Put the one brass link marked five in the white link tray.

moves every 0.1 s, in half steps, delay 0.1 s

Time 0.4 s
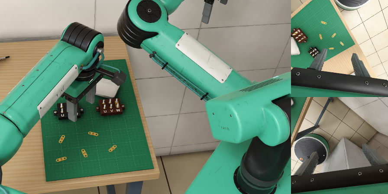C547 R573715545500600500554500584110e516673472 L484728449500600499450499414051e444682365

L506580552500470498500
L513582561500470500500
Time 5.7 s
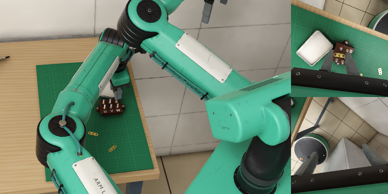C547 R573715545500600500554500584110e516673472 L505768504507599510539506408029e476707409

L474496534513464494500
L472500534515466492500
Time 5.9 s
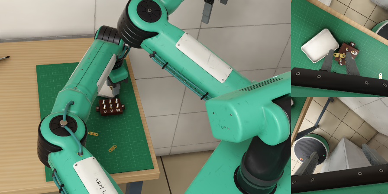C547 R573715545500600500554500584110e516673472 L503768508508599514551508415029e477707409

L473506532516466490500
L475510530514466490500
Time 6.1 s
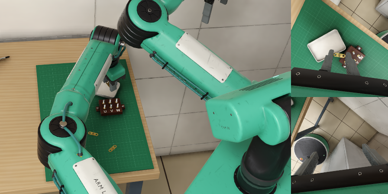C547 R573715545500600500554500584110e516673472 L500768512509598520562510422029e477708409

L482518523512464490500
L487520518508466489500
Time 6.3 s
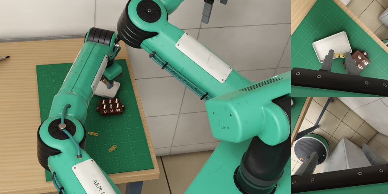C547 R573715545500600500554500584110e516673472 L497770516509596525572511431029e477710409

L491524509504466488500
L495522503502466490500
